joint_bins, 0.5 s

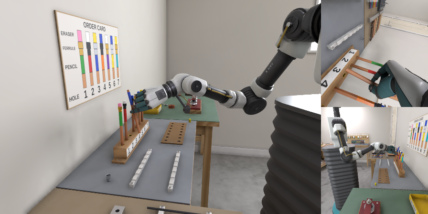R joints 3 31 112 34 -40 -72, 554 -358 1036, 80 -42 -44, 48 88 4, 0, tips 16 35 124, 16 56 126, 6 44 67, -10 42 60, -21 40 54. Torso joints 439. Base. Camera 612 414 1254, -20 -95 -26, -98 21 -1

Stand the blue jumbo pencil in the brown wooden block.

126 102 109 89 174 104 1 128 128 128 128 128 128 128 128 128 128 128 128 128 128 128 128 128 128 128
